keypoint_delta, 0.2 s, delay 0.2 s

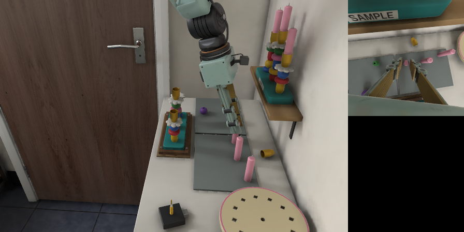R 199 513 747, 32 94 -12, -33 0 -94, 30. Base. Camera 599, 0 54 84, 100 1 0

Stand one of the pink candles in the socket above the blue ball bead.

R500459500501501506497501494 B500500500
